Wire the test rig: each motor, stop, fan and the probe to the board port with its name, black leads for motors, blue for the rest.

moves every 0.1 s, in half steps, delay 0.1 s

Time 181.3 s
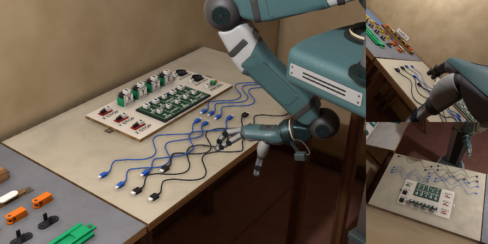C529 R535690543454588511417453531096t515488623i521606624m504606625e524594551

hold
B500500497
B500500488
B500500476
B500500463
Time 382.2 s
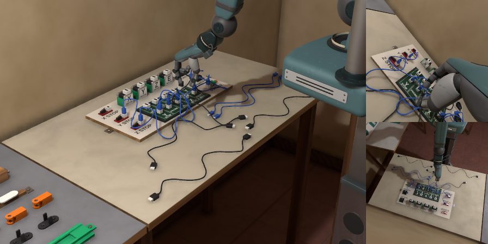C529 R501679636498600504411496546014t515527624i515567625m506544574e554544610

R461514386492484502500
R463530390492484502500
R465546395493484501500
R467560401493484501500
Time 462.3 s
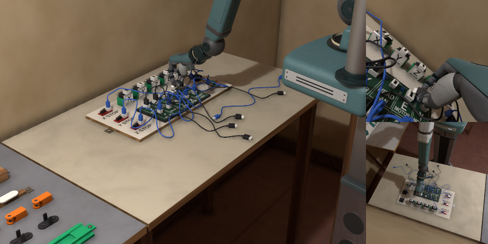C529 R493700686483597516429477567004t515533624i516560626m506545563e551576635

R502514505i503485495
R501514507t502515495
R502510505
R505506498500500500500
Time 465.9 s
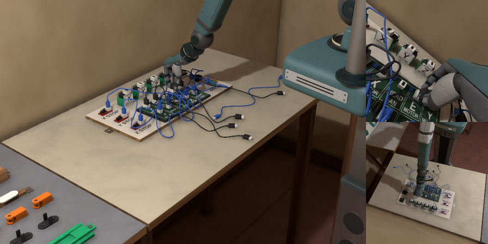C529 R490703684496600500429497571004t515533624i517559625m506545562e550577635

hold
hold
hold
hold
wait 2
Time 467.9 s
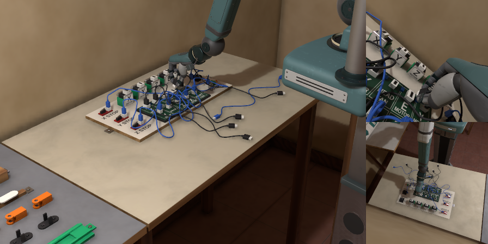C529 R493700686483597516429477567004t515533625i516559626m506545562e551576635

R490512488
R491514491500498500500
R495510497
R499506502
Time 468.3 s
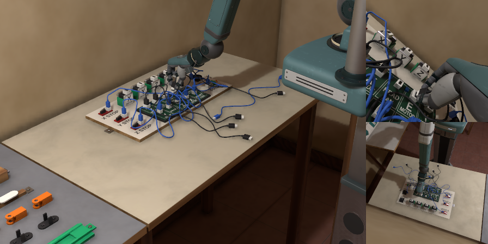C529 R491702684483597516429477566004t515533625i517559626m506545562e550577635

R503504504
R504502505
R504502505
R507502499
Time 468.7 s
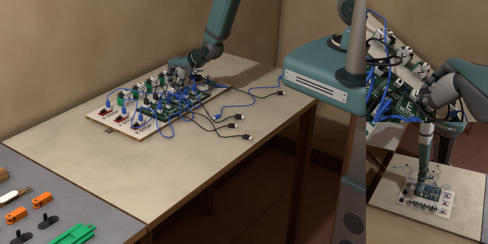C529 R492703685483597516429476566004t515533625i517559626m506545562e550578635

R510504494500500500500
R503502499
R494502503
R498502499
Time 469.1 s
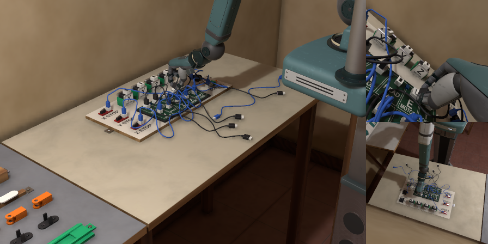C529 R492703685483597517429476566004t516533624i517559626m506545562e550578635

R506502494
R501502498
R494502503
R496502498
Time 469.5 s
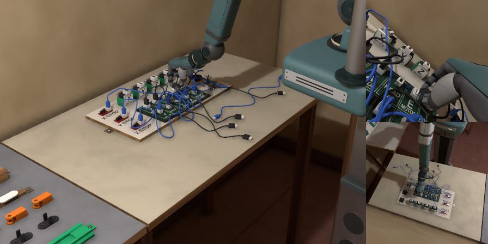C529 R492703684483597516429476566004t515533624i517559626m506545562e550578635

R504502493
R503504495
R498504499499500497500
R496504500495498493500
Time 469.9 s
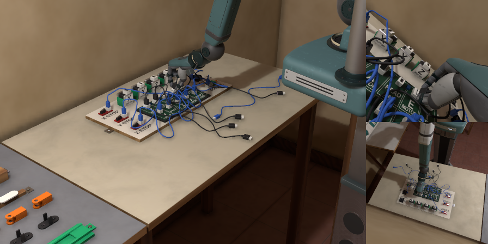C529 R492704684483597516429476566004t515533624i516560626m506545562e550578635

R494506499490498488500
R492506498487500486500
R492504498485500485500
R491506495485498485500
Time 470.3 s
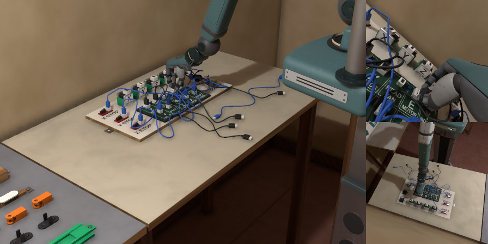C529 R491704684490599510427486567004t514533624i516560626m506545562e550578635

R491506495485500485500
R493506492484510496500
R494508490486516506500
R496508491496506503500
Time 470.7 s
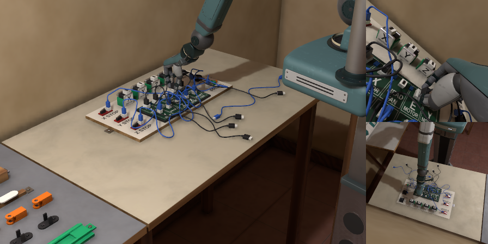C529 R490704683495600500429497571004t512534624i516560626m506545562e549577635

R497510494506490494500
R496510498503492495500
R497512501498500499500
R498512499497504501500
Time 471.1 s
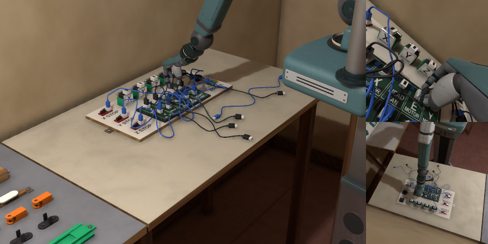C529 R490704683496600501428497569004t513534624i516560626m506545562e549578634

R496510498497502501500
R497510496
hold
Rt504517495i502482494
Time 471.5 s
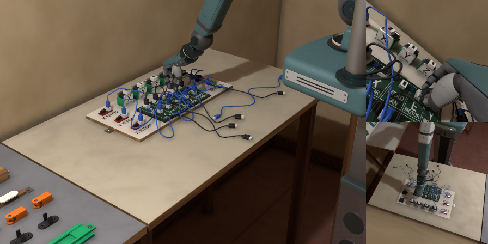C529 R490704683496600500429497570004t513533624i516559625m506545562e549578635

R499510497497504501500t505525490i504475489m500500501
R499512497496506503500t505526490i504474489
R499514497500502500500i505474488
R499514497501496498500
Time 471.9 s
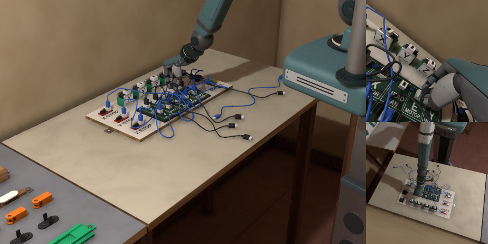C529 R490704683494600499431497572003t512534624i517559626m506545563e549578635

R497516496497502501500
R500518496493510505500
R500520496496506503500
R500520496501498498500
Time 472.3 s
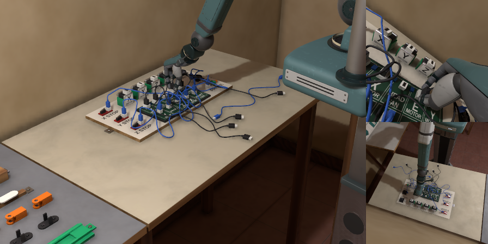C529 R490705683493600498433497574003t511534624i516559625m506545563e549578635

hold
R500518496499498497500
hold
hold
R500514496
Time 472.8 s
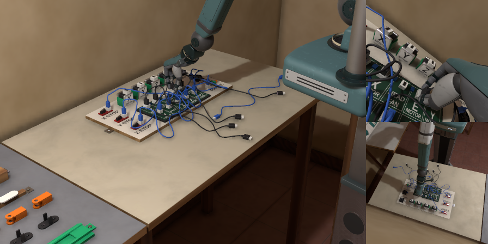C529 R490705683494600499431496573003t512534624i516559625m506545563e549579635

R499508497499498497500t505519494i503482493m500500502
R499506497503492495500t504505499i501496498m500497505
R501500498507484490500t503496501i499505500m500499509
R503490499t503495501i499506500m500499509
R501478503t503494500i499506500m500501507
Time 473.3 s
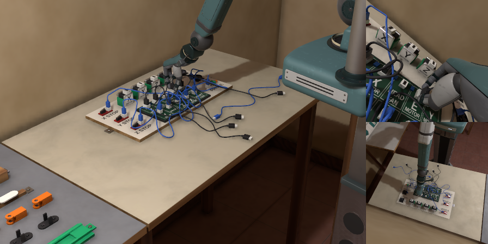C529 R490704683497600501428497569004t513533624i516561625m507543567e549578635

R501472503t501496500m500501505
R502474501t500499500i500501500
R500486500i500499500m500500501
Rm500500499
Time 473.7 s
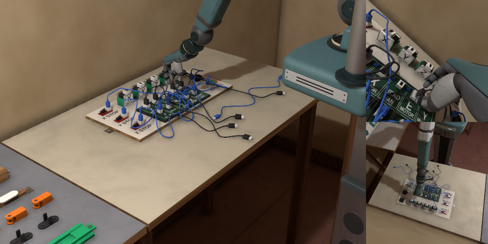C529 R491700684498600502426498567013t516528625i515567626m507544575e550574634

hold
hold
R504500502t500506500i500495500
R504500505
R503500504500500500500t500506500i501494500
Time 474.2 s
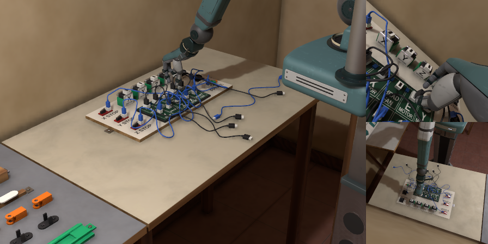C529 R491699684499600502426498567010t515529625i515565626m507544574e550573634

hold
Rt501512496i502488496m500500499
R500502500t500502500i500497500m499500500
R500506500t500506498i500494498m500500499
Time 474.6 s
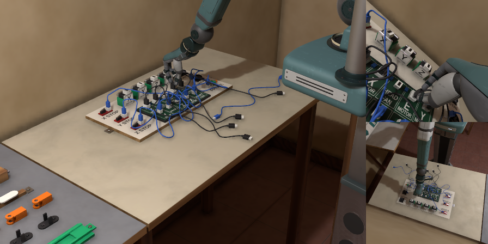C529 R491699684499600502426498568000t515536624i516558625m507544574e551573634

R501510498t500505499m500500498
R499516497t500507498i501494498m500500497
R500518496t500508498i501493498m500500497
R500522496t501508497i501492497m500500497
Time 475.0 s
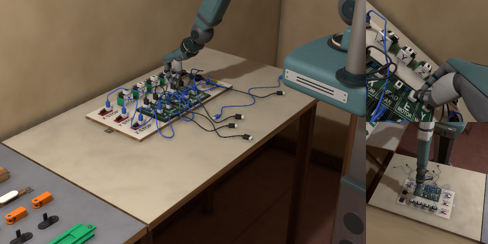C529 R491699684498600502426497568000t515539624i516556625m506544572e550574634

R500526496m500500497
R503530495t501503499i501495499
R503530495t501504499i501494498
R504526497t501506498i501493498
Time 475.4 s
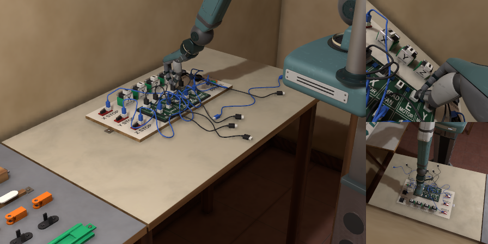C529 R490701684498600503426497567000t515539623i516555624m506544569e550575634

R504526497t501507498
Rt501508498i501492497m500500499
Rt501510497i502491497
Ri502490496m500500498
Rt501511496i502489496
Rt501512496
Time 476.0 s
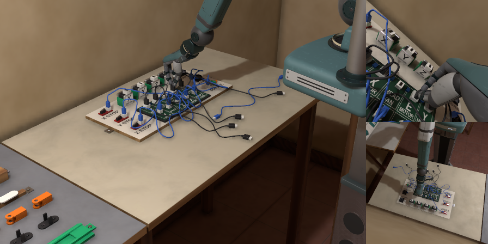C529 R490701684497600503426496567000t515539623i517555625m506544567e550575634

R501524498t501506498i501494498m500500501
R501520498t500496500i499504500m500500502
R501506498t500488501i499511501m500497505
R501486498t500487501i499513501m500498505
R504456500t500486502i499513502
R511426501t500495501i499505501
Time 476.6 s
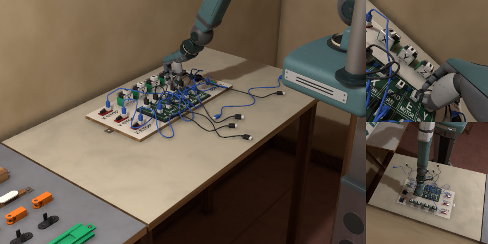C529 R491700684499600502426498567006t515531624i516563625m507542571e550574634

R529410502499506502500i499500500m500501501
R546410502499510502500m500501501
R575434504496516503500t500501500
R602464504496520503500m500501501
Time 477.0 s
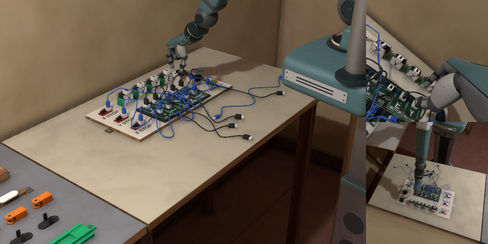C529 R496684684497600502429497570014t515526625i515568626m507542573e556559631

R615488505495524504500m500501501
R619498507495526504500
R619502507495528504500
R619502507495528504500
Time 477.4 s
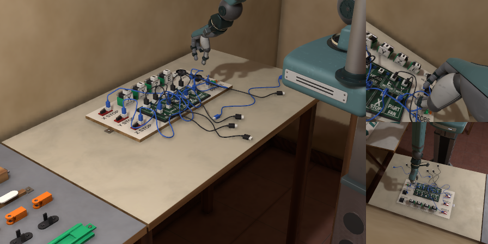C529 R517679685494600500441497581014t515526625i515567626m507543574e566549632

R621502508495530504500
R621504508495530504500
R619514507496530503500
R616526507498530504500
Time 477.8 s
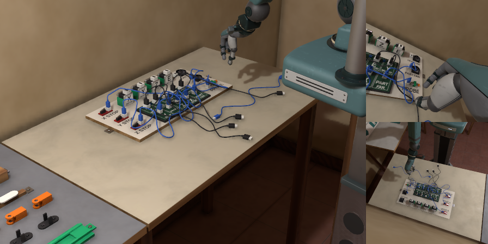C529 R541679686490600499459497591014t515526625i515567626m507543574e576545635

R612540507498532504500
R610550506497532505500
R606558504498530504500
R605560506498530504500
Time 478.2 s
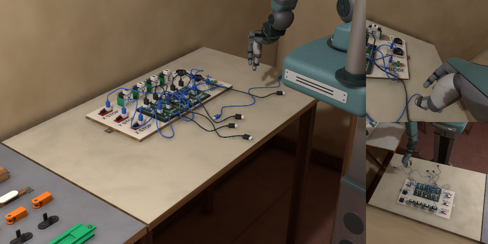C529 R563686686487599499480498598014t515526625i515567626m507543574e585549643

R604562505500532504500
R602560504500532504500
R589552502501526503500
R571538504499520502500
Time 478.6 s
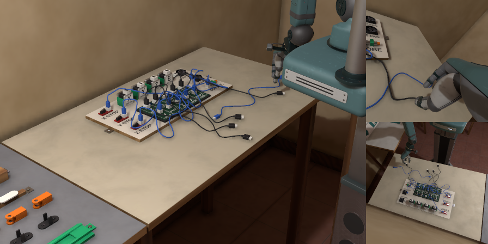C529 R583699687483599502502499600014t515526625i515567626m507543574e596560653

R542522502499512502500
hold
hold
hold
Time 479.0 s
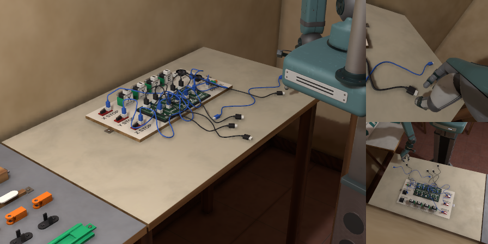C529 R592704688482598503512499599014t515526625i515567626m507543574e602565656

hold
R502500501500500500500
R502500501
R502500501
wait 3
R494502503501496498500
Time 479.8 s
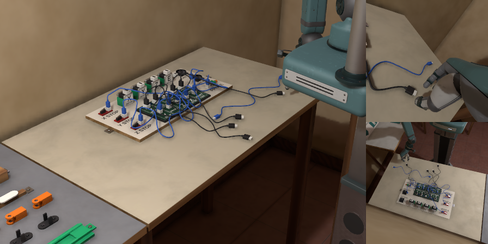C529 R592704688482598503512499599014t515526625i515567626m507543574e602565656

R485506508501494498500
R476512512499490497500
R473518513499490497500
R478522511499492497500
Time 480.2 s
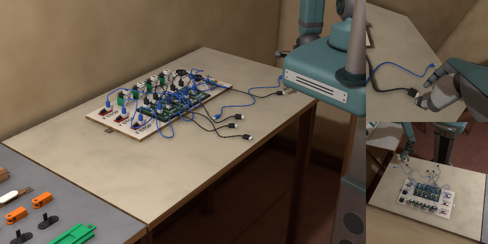C529 R590705689484599502508499600014t515526625i515567626m507543574e600566657

R486526506
R492528502500498500500
R496528500
R496520500
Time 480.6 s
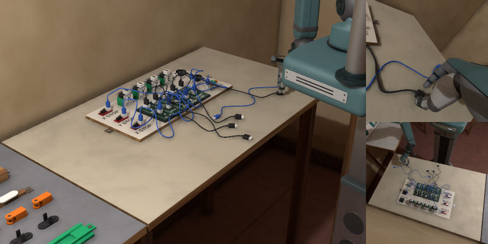C529 R587710691485599501504499600014t515526625i515567626m507543574e598571658

R498512499
R500504500
hold
hold
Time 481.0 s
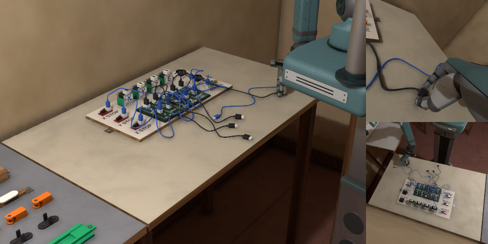C529 R586713691485599501504499600014t515527625i515567626m507543574e597574659

Rt500505500i501494500
hold
Rt500506500i501494500
Rt500507500i501494500
Rt499507499i500494500
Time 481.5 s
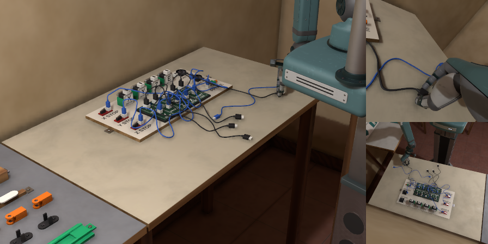C529 R586713691485599501504500600009t516528625i516562626m507544574e597573659

Rt499507499i500494500
Rt500506498i500496498
Rt500510497i501492497m500500498
Rt501515495i502488495m500500497
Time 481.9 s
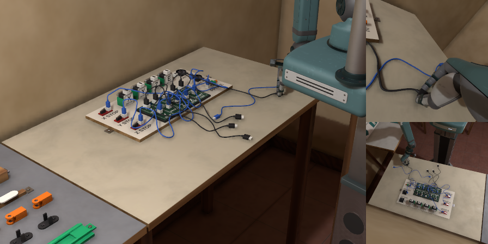C529 R586713691485599501504500600006t515530625i516559626m507544574e597573659

Ri502489496
Ri502488496m500500497
Rm500500497
R499500502m500500497
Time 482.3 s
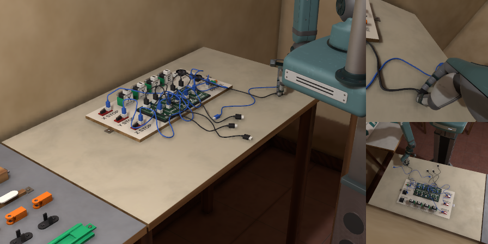C529 R586713691485599501504500600004t516532624i516558625m507544571e597574659

R499494502
R499484502t501511497i502489496m500500497
R500470500t500508499i501493498m500500497
R501472498t500506499i501494498m500500497
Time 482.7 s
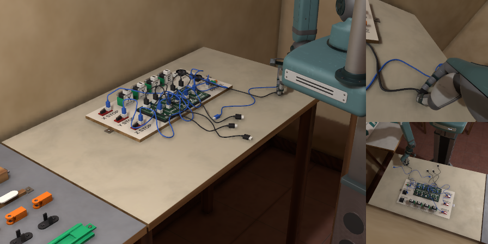C529 R586712691484599501504499600004t515532624i516559626m507544568e597572659

R501484498
R500496500t501507498
hold
hold
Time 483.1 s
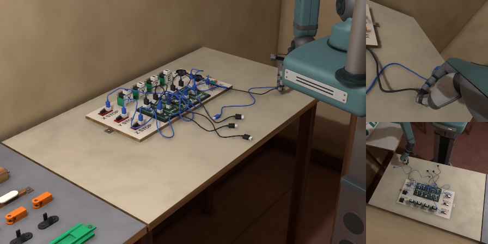C529 R586708691484599502504499600005t515531625i516559626m507544565e598569657

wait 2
R498500499
hold
Rm500500501
hold
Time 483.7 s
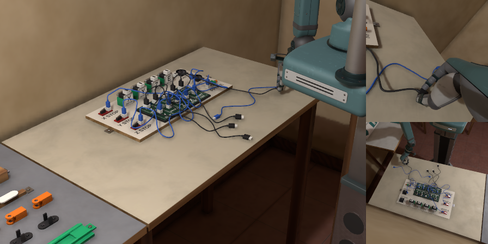C529 R586708691484599501504499600005t515531625i516559626m507544565e597569657

hold
R480484503502490496500
R458466507503482495500
R435448511505474491500
R422438515504468488500
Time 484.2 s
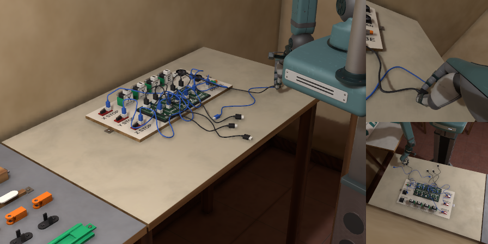C529 R582705691486599501498498600005t515531625i516559626m507544566e595566656

R415432516504464488500
R410430516506464489500
R408434515507464490500
R407442514507466490500
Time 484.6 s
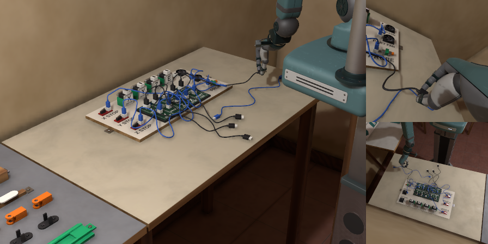C529 R566691695494600503474496597005t515531625i516559626m507544566e587555647

R404456515508466489500
R403468516508464489500
R401480515508464489500
R399490514508466489500
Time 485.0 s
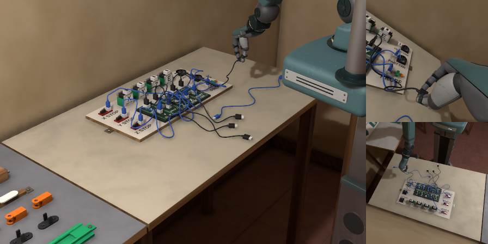C529 R548682698501600508451494587005t515531625i516559626m507544566e580550641

R398496514510466490500
R397496515510466490500t501507498i501493498
R395498514513466489500
R394498516513466489500t501509498i501491497m500501499
